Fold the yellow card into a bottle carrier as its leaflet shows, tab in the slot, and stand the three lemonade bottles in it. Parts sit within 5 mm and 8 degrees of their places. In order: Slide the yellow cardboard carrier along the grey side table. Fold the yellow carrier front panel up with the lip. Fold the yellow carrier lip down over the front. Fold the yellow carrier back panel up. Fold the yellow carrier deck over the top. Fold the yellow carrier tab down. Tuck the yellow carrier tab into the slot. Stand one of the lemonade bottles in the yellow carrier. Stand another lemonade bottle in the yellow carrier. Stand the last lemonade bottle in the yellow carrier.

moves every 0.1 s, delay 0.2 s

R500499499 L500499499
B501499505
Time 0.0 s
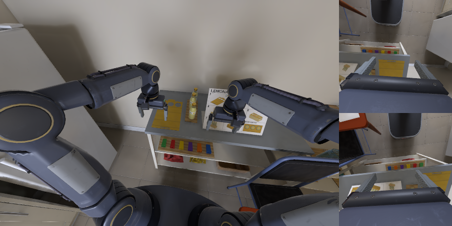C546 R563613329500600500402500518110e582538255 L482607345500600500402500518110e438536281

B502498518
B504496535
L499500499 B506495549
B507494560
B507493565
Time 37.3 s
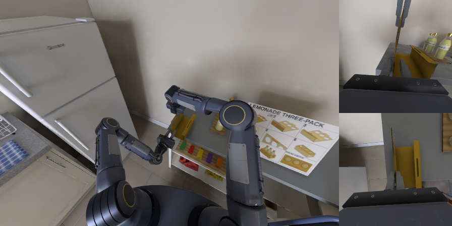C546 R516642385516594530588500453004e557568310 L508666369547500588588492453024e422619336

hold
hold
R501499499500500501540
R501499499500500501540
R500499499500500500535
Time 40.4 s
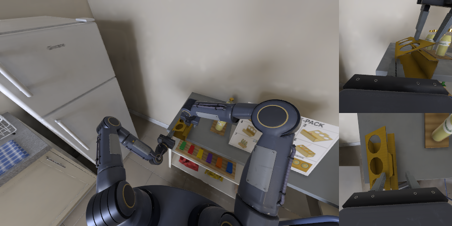C546 R537651369516594530588500453056e574559300 L509666369547500588588500453001e424618337

hold
R501503499
R502507498
R502508498
R502507498
R501507499 L500500499499500499500
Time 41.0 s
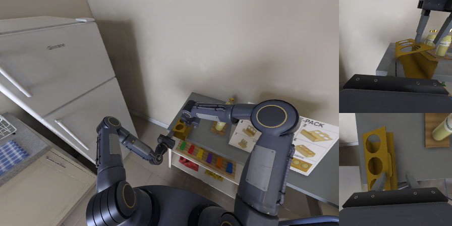C546 R537653368516594530588500453056e574560300 L509666369547500588588500453001e424618337

R501507499
R501506499
R501506499
R501506499
R500504499
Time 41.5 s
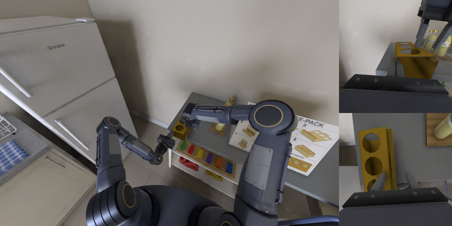C546 R538657368516594530588500453056e574561301 L509666369547500588588499453001e423618337

hold
hold
R500495499
R500488499
R500477499
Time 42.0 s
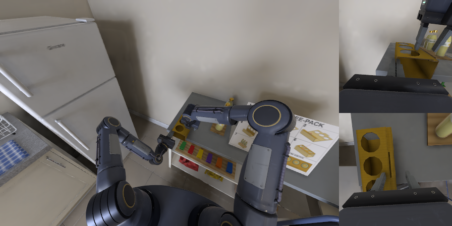C546 R538659368516594530588500453056e574561302 L509666369547500588588499453001e423618337

R500471498
R501478499
hold
hold
hold
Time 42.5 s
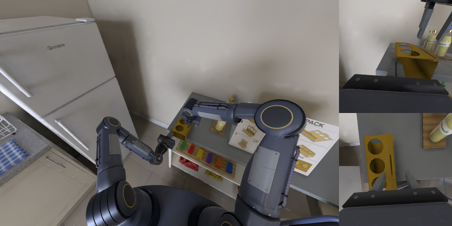C546 R538649368516594530588500453056e575557298 L509666369547500588588499453001e423618337

hold
hold
R499499499
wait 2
R500500499
hold
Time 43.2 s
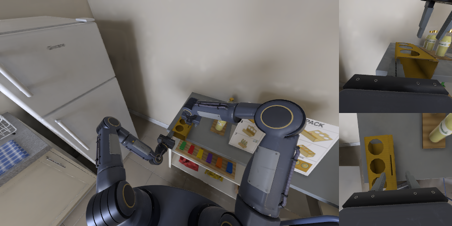C546 R538649368516594530588500453056e575558298 L509666369547500588588499453001e423618337

hold
R516486500502500499500 L508499503
R533474501504499499500 L517499506
R546473502505498499500 L525499508
R552480502506498498500 L527500509
R554484503506497497500 L524500508
R554485503506497497500 L519500506500500500529
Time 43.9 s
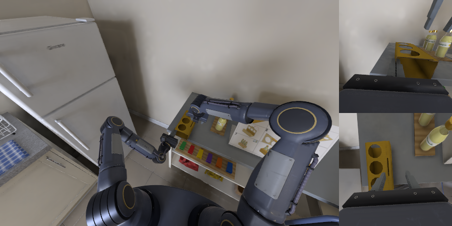C546 R549641369517592535589501454056e581553291 L515666371547500588588499453001e428619339

R553485503506497497500 L511499503
R554485503506497497500
R553485503505499497500 L500499500
R550486503504501497500
R529491502
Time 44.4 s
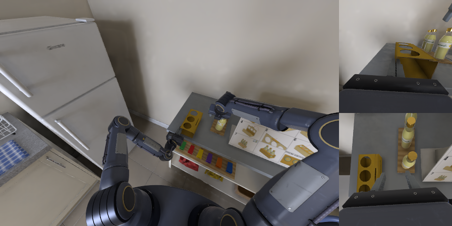C546 R578633371519587546591501460056e592549277 L523666374547500588588499453001e435621341

R510496500 L498499496
L488499480
L476499466
L464495473e472497491
L455491487e462486486
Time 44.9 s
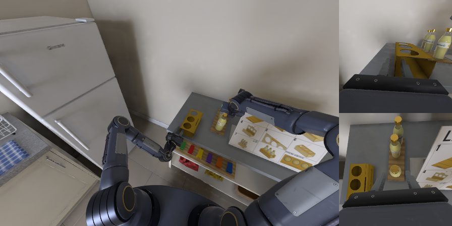C546 R592629372521585548591500459056e595549272 L521666371547500588588499453030e433621340

L452488500e458474482
L454488507
L470492506
hold
hold
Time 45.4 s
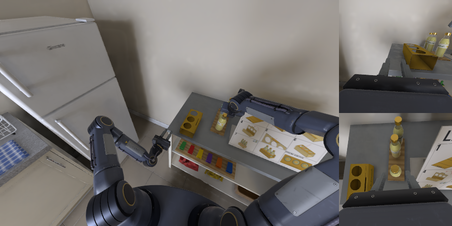C546 R592629372522585548591500459056e595549273 L499662365547500588588499453030e415611333

hold
R503510506
R506521512e507514518
R506525514
R505520511
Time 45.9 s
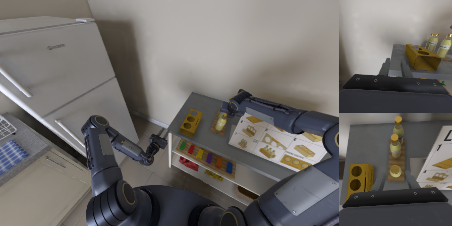C546 R593631373522585548591500459056e595550274 L496661366547500588588499453030e413609332

R504513507
R502507504 L499499499
R501503501
hold
hold
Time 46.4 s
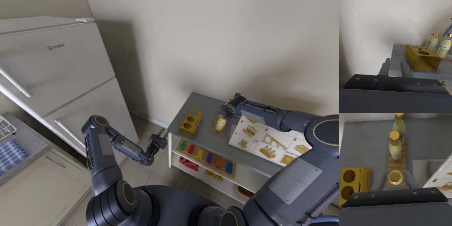C546 R595640379522585548591500459056e597556281 L496661366547500588588499453030e413609331

R500499499501500500460
R500499499501500500460
R500499499500500500460
hold
R500499499500500500460
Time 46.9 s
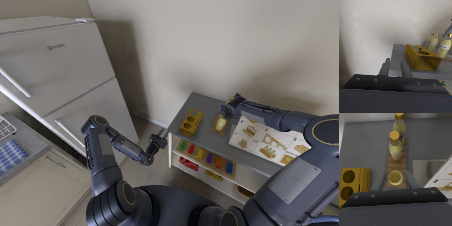C546 R595641379522585549591500459056e597556281 L496661366547500588588499453030e413609331

R500499499500500500467
hold
hold
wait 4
R500492498
R498484500
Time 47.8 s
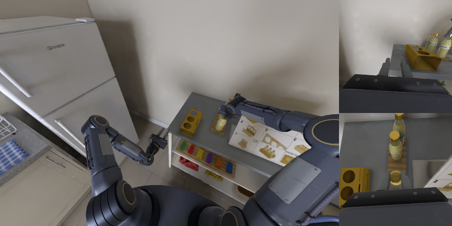C546 R595641379521585548591500459028e597556282 L496661366547500588588499453030e413609331

R485475507501497500500
R471470515501493500500
R462470520500492499500
R458475522500491500500
R456479523501491500500
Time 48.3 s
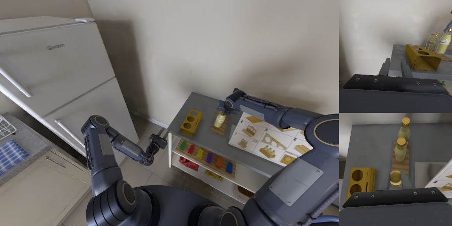C546 R589632382519585549593500463028e596555281 L496661366547500588588499453030e412609331

R458481523501491500500
R455485524501491500500
R456492524501492500500
R459498522501492500500
R465501519500492500500
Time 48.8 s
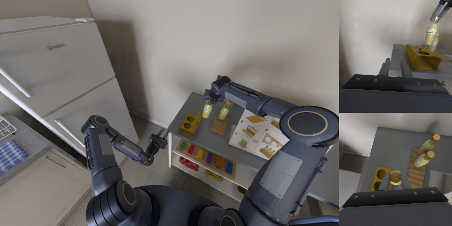C546 R566622395511585552598500479028e588558292 L496661366547500588588499453030e413609331

R476502513
R485503507
R494501502
hold
hold
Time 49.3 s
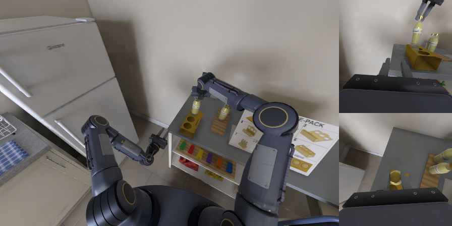C546 R550623405506585552599500489028e579564302 L496661366547500588588499453030e413609331

hold
R501501498
R501503499
R501508499
R501514499
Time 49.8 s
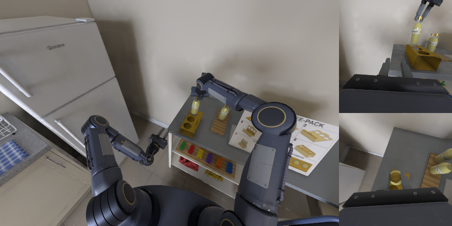C546 R550624405506585553599500489028e579564303 L496661366547500588588499453030e413609331

R501524498
R501531498e505512507
R500530498e504512508
R500523498
R500512499
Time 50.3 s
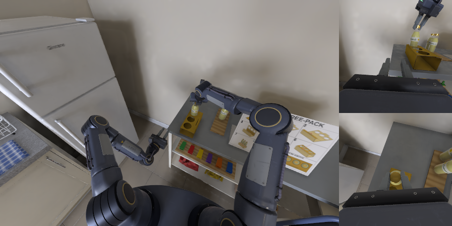C546 R550636405506585553599500489028e580567305 L496661366547500588588499453030e413609331

R500507498
hold
hold
hold
hold
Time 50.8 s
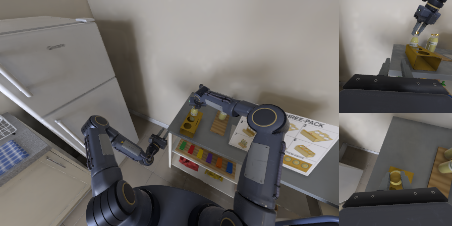C546 R550642405506585552599500489028e580570307 L496661366547500588588499453030e413609331

hold
hold
R500497499
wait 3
R501499499501499500528
hold
R501499498500500500500
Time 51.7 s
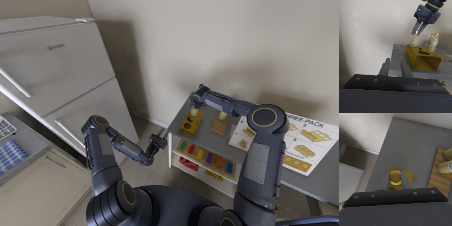C546 R550642405506585553599500489028e580570307 L496661366547500588588499453030e413609331

hold
hold
hold
R500500499
hold
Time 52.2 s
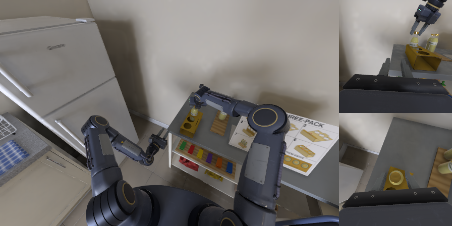C546 R550642405506585553599500490056e581570306 L496661366547500588588499453030e413609331

R500493495
R499482489
R506473485500504500500
R518469484500510500500
R533474488500517501500
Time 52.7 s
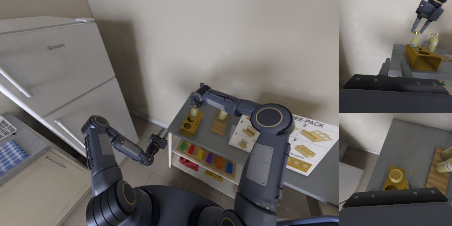C546 R550637402506585553599500489056e581568304 L496661366547500588588499453030e413609331

R546487495500524501500
R555496500500528500500
R554500502500528500500
R555500501500528500500
R556500500500528499500
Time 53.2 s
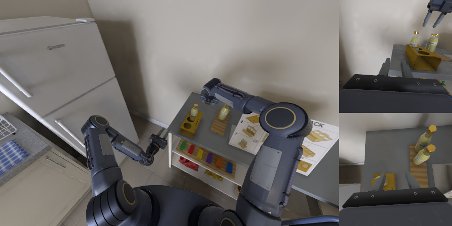C546 R572629399525585547587501451056e582561299 L496661366547500588588499453030e413609331

R555499500500526499500
R555498501500523500500
R541498500500516500500
R519499499
R503499499
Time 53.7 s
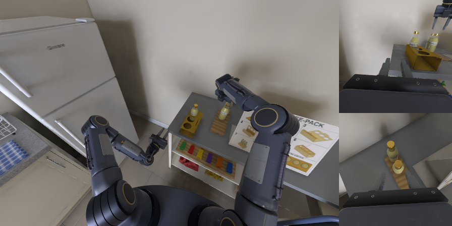C546 R601629400544585529555501417056e582568304 L496661366547500588588499453030e413609331

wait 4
R499499499
hold
hold
R500500499
hold
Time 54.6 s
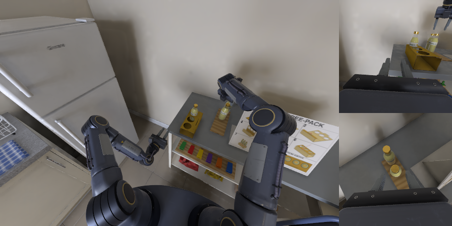C546 R604629400545585528553500415056e582570306 L496661366547500588588499453030e413609331

R501501500
R506511503
R512521507
R514525508
R513521506500501500500
R508513503
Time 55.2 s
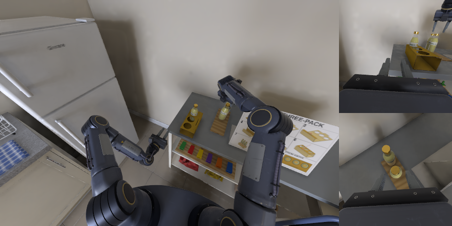C546 R606634402545585528553500415056e583573308 L496661366547500588588499453030e413609331

R504507501
hold
R501500499
R500499499500500500460
R500499499500500500460e503505500
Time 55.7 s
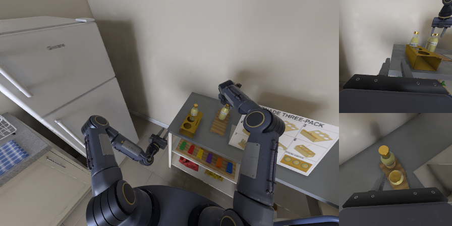C546 R610641404545585528552500415056e583578310 L496661366547500588588499453030e413609331

R500499498500500500460
R500499498500500500460
R499499499501500500461
hold
hold
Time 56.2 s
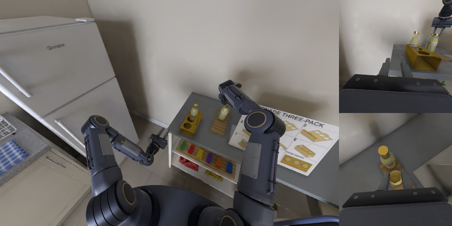C546 R610641404545585527552500415028e584579310 L496661366547500588588499453030e413609331

R500499500
hold
hold
hold
hold
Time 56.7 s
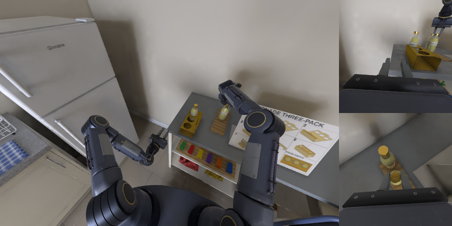C546 R610641404545585527552500415028e584579310 L496661366547500588588499453030e413609331

R500492499
R497485498501499500500
R482476492500494500500
R464472486500488500500
R453473483500483500500
R449478481500479500500
R446481481500477500500
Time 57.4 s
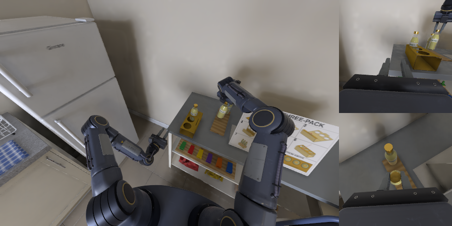C546 R602633401542585532560500420028e584570305 L496661366547500588588499453030e412609331

R448483481500477500500
R446485481500476500500
R445487480500475500500
R443491480500475500500
R446496483500476500500
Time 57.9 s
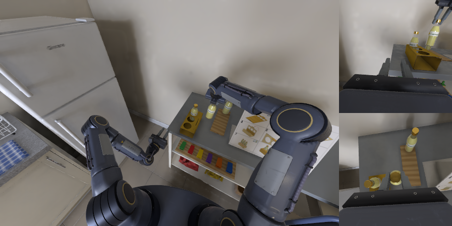C546 R574623392526585547587500451028e584556292 L496661366547500588588499453030e413609331

R450499495500478501500
R459501507500482501500e498512516
R472503510500489500500
R484504506
R493501502
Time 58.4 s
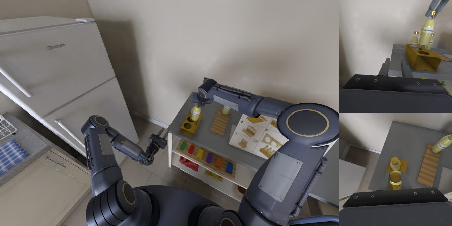C546 R546622388504585553600500491028e583555291 L496661366547500588588499453030e413609331

hold
hold
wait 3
R501498498
hold
hold
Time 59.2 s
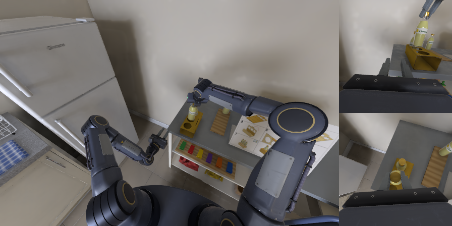C546 R542623390503585553600500495028e582556294 L496661366547500588588499453030e413609331

hold
R500500497
R499503497
R499508497
R500515498
R501524498
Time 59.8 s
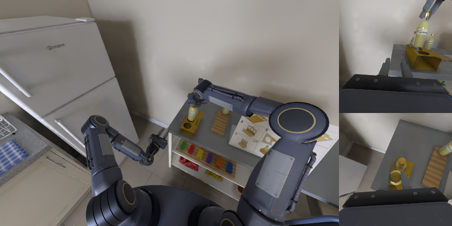C546 R542624389503585553600500495028e582556294 L496661366547500588588499453030e413609331

R500530499
R500529498
R500523498
R500514498
R500507499
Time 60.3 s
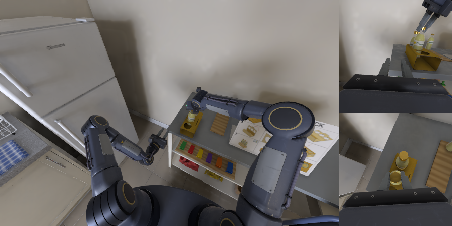C546 R542639389503585553600500495028e581559297 L496661366547500588588499453030e413609331

hold
hold
hold
R500499498500500500528
hold
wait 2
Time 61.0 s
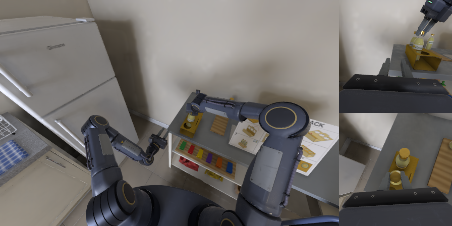C546 R541642389503585553600500495028e581561299 L496661366547500588588499453030e413609331

R501500499
hold
R500493495
R500482489
R508471489501503500500
